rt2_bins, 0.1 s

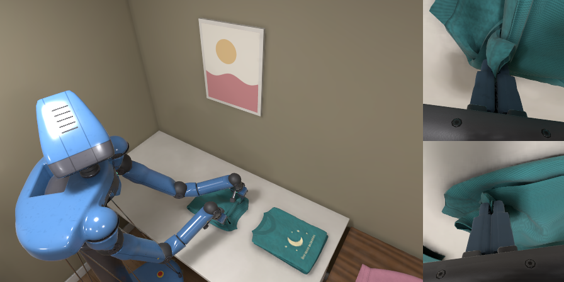R 556 102 848, 26 26 -93, -71 70 0, 4. L 705 258 849, 22 22 -95, -71 70 0, 7. Base. Camera 473 -895 2286, 5 77 -64, 99 -13 -8

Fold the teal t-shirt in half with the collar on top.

0 131 125 126 128 128 128 252 130 127 126 128 128 128 241 128 128 128
